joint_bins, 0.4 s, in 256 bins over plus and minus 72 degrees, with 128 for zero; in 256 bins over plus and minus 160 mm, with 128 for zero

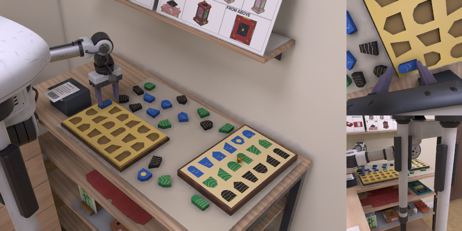R joints -67 83 89 103 -83 -92 -108, 724 132 861, 0 0 -100, -95 31 0, 58. Torso joints 639. Base. Camera -192 -720 1722, 68 42 -61, 53 -85 1

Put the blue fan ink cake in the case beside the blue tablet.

147 130 129 121 127 130 181 134 128 128 128 128
